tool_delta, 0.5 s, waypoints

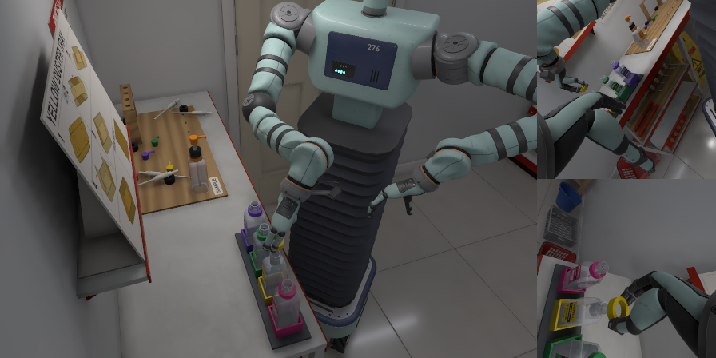R 26 670 571, -22 97 10, -45 -1 -89, 33, tips 12 13 105, 17 59 105, 3 58 106. L 314 697 692, 0 100 0, 100 0 4, 81, tips 13 10 103, 18 -89 104, 3 -90 105. Base. Camera 879, 1 65 76, 100 -1 0

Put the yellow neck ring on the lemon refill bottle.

R511504535500500500485t500508499i500495499m500495499 L500500500
